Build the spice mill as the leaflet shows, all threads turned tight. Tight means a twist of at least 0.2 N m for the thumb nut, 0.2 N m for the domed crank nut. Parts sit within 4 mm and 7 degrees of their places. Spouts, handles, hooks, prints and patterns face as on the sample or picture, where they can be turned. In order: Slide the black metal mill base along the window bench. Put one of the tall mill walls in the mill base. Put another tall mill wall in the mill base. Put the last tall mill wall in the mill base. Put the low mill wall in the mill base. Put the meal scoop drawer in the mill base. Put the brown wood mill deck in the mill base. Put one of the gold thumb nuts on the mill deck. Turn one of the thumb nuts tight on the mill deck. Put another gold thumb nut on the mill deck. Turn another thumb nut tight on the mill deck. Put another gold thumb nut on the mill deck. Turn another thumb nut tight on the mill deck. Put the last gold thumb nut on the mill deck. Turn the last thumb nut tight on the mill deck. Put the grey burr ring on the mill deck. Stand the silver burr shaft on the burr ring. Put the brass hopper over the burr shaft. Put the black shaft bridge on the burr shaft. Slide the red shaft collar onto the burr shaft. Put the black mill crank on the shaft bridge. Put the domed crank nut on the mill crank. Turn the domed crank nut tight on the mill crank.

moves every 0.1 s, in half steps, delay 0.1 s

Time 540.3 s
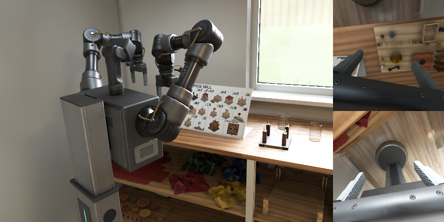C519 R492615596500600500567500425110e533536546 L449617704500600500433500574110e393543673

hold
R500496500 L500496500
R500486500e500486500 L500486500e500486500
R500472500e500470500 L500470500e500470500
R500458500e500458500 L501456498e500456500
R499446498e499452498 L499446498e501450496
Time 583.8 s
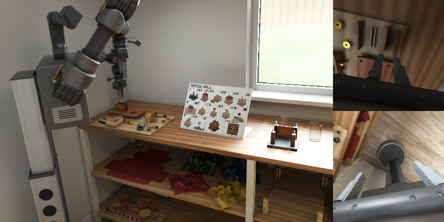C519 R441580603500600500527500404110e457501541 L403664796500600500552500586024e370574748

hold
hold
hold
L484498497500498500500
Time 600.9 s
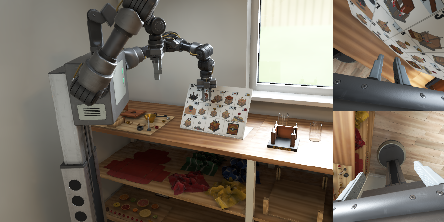C519 R475580586500600500496500400110e471501522 L537644691500600500600500497024e487557719

R501500498 B434497550
B437497547
B443497543
B449498538
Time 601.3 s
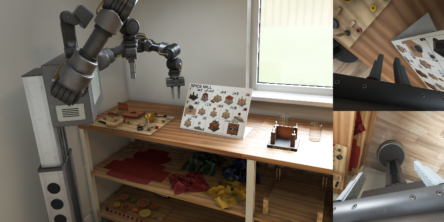C519 R445580598500600500512500401110e453501533 L490644711500600500599500513024e440557730

B457498532
B465499525
B474499518
R507502496 L507502496 B484499511
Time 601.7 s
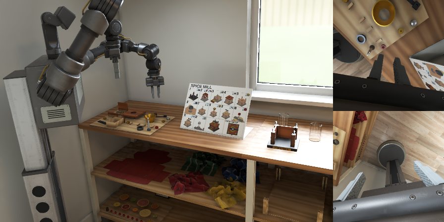C519 R431579601500600500519500402110e442501537 L468643717500600500598500519024e414557733

hold
hold
R508502500
hold
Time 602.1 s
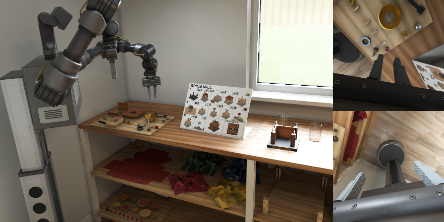C519 R431580601500600500519500402110e441501537 L467644717500600500598500520024e411557733

hold
R494498500 L496498501
hold
hold
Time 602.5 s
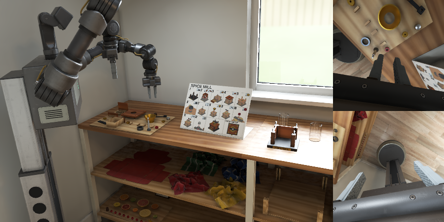C519 R431580601500600500519500402110e441501538 L466644717500600500598500520024e411557733

hold
hold
hold
L472504519500492500500
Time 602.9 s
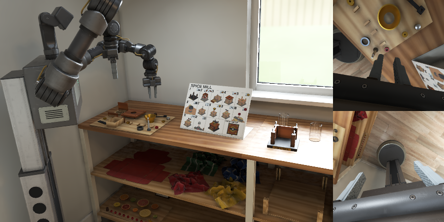C519 R431580601500600500519500402110e441501538 L467644717500600500598500520024e411557733

L443512539500484500500e446502534
L413520562500474500500e414502550
L394526575500468500500e396510555
L388528584500464500500
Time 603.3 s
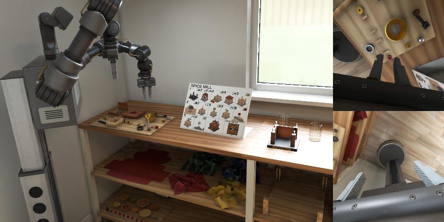C519 R431580601500600500519500402110e441501537 L453647728500600500594500535024e397558742

L390530591500464500500
L400530598500464500500
L410530607500462500500
L421528614500464500500
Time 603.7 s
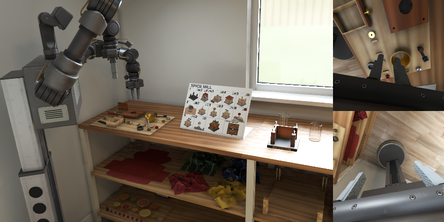C519 R431580601500600500519500402110e441501537 L433653747500600499582500557024e376565750

L429526621502466501500
L436524627502468501500
L439524630502470501500
L441522629500474500500
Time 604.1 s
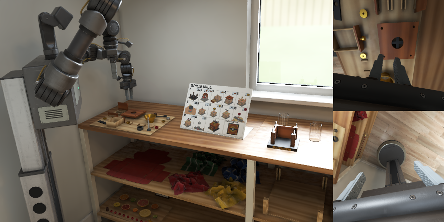C519 R431580601500600500519500402110e441501537 L420658772500600499568500574024e366570752

L442520627502476501500
L440518626502476501500
L440516618502478501500
L450512594502482501500
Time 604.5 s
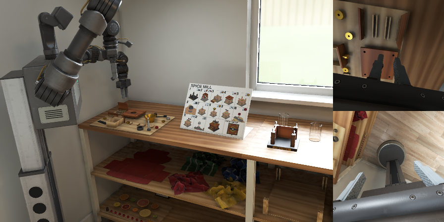C519 R431580601500600500519500402110e441501538 L406663798500600499553501585024e371573751

L464508566502488501500
L483504537
hold
hold
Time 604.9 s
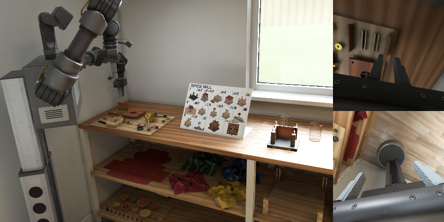C519 R431580601500600500519500402110e441501538 L403664805500600499550501587024e379577750

hold
hold
L502524494
L501548488
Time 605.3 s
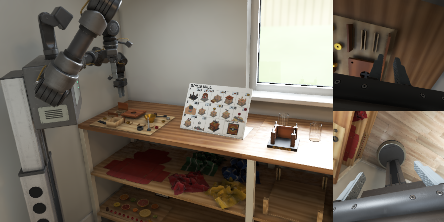C519 R431580601500600500519500402110e441501538 L403665805500600500550500587024e379577750

L501564490e499538498
L499562496e506542493
L501554498
L501540498
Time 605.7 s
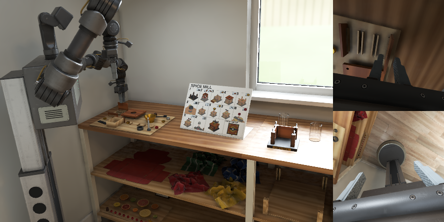C519 R431580601500600500519500402110e441501537 L403677803500600500550501587024e380585749

L502520501
L500506500
L498500499
hold
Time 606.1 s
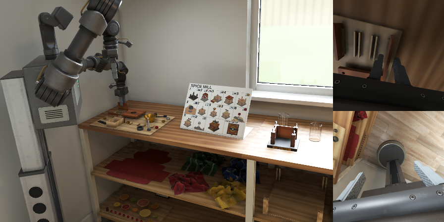C519 R431580601500600500519500402110e441501538 L403679803500600500550500587024e381587749

hold
L500500500500500500476
hold
hold
hold
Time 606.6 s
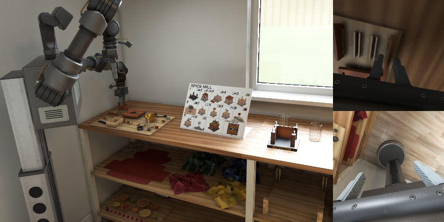C519 R431580601500600500519500402110e441501537 L403680803500600500550500587024e380587749

hold
hold
hold
hold
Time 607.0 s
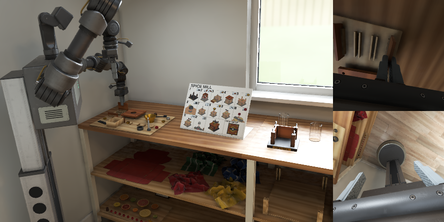C519 R431580601500600500519500402110e441501538 L403680803500600500550500587005e381587749

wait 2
L501468498
L505438491500502500500
L519428456500506500500
L537438417500510500500
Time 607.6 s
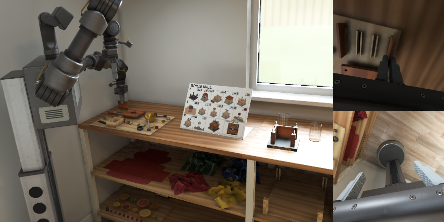C519 R431580601500600500519500402110e441501538 L404672802500600500551500586005e375580751

L547452389500514500500
L549464377500516500500
L548474370498516499500
L545476367498516499500
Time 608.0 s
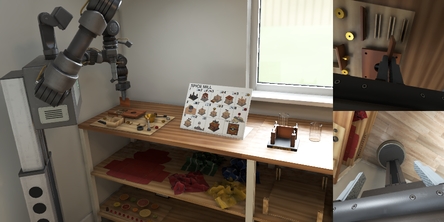C519 R431580601500600500519500402110e441501538 L412664781500600501558499581005e362575752

L541474368498518499500
L539470368498520499500
L539468368498520501500e528484498
L541468368498522501500e545468495
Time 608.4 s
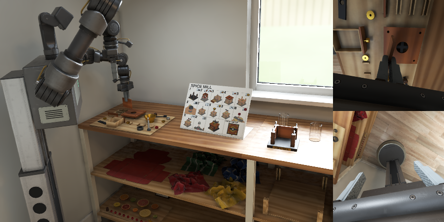C519 R431580601500600500519500402110e441501538 L420658756501600501568499573005e363574752

L547464370498524501500e565458492
L554460374498526501500e579452488
L563458379498528501500e596442478
L572458390498528501500e608440467
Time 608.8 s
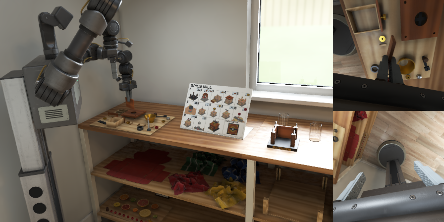C519 R431580601500600500519500402110e442501538 L429651731501600501579499561005e377565750

L582456399498528501500e610434457
L583458410498526501500e606438450
L568466430499522502500
L550476450500516500500
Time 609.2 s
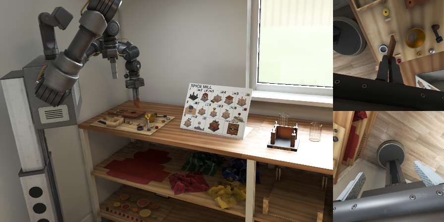C519 R431580601500600500519500402110e441501538 L444643712500600500589500546005e397553741

L527488472
L509496490
hold
hold
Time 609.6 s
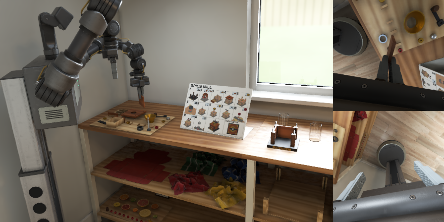C519 R431580601500600500519500402110e441501538 L449640707500600500591500541005e401552738

hold
B502500498
B508500493
B517500487
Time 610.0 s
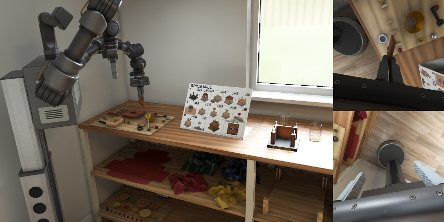C519 R431580601500600500518500402110e442501536 L450640707500600500591500540005e405552738

B526500484
B534500482
B543500475
L504502499 B550500468
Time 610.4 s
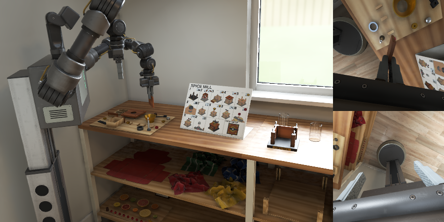C519 R444580596500600500510500401110e450501530 L472640700500600500595500533005e431552734

B556499462
L505500497500502500500 B560499455
B565499451
B568499447
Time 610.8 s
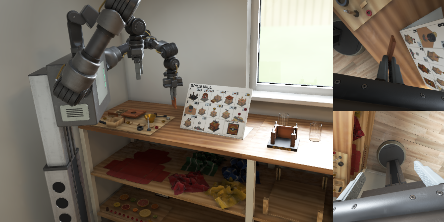C519 R469580586500600500497500400110e467501520 L511640686500600500598500519005e477552725

R501500496 L501500496 B569498443
B570498440
L499498496 B570498441
B569498441
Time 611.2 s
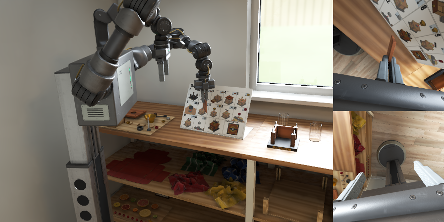C519 R496580570500600500480500402110e483501505 L554640661500600500600500502005e528552705

B565498442
B561498445
B555498450
B550498456
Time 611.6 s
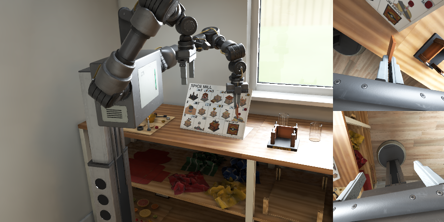C519 R519580549499600500464500407110e494501489 L591641630500600500599500486005e570552679

B544499462
B535499470
L497498503 B527500476
B518500484
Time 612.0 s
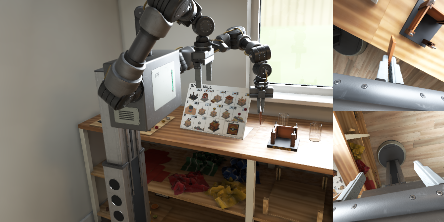C519 R531580535499600500455500411110e500501478 L611641607500600500597500475005e593552660

R494498507 L494496507 B508500492
hold
hold
hold
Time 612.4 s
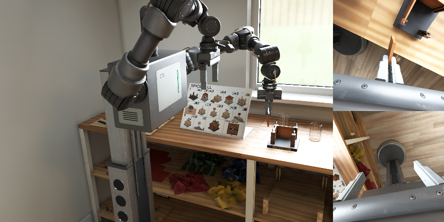C519 R533580533500600500453500412110e500501477 L614640603500600500596500473005e596552658

hold
L503502497
hold
hold
